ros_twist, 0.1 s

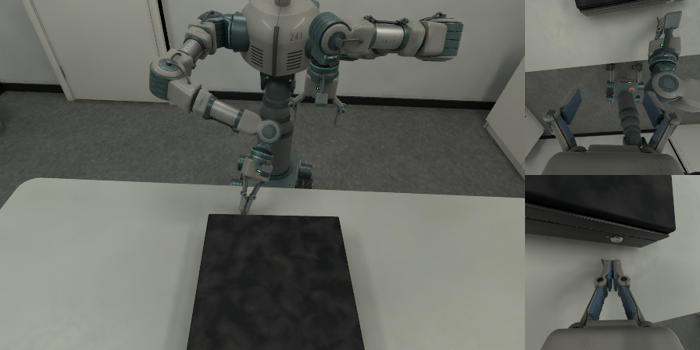R 601 -4 44, 65 -18 -74, 19 -90 39, 1. L 486 153 273, 0 0 -100, 0 -100 0, 96. Base. Camera 1169 134 750, -70 -11 -71, -18 98 2

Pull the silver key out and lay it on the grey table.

right_twist: {linear: {x: -0.004, y: 0.000, z: -0.009}, angular: {x: 0.36, y: 0.13, z: -0.15}}
right_gripper: {position: 0.000}
left_twist: {linear: {x: 0.000, y: 0.000, z: 0.000}, angular: {x: 0.00, y: 0.00, z: 0.00}}
left_gripper: {position: 0.096}
cmd_vel: {linear: {x: 0.000, y: 0.000}, angular: {z: 0.00}}
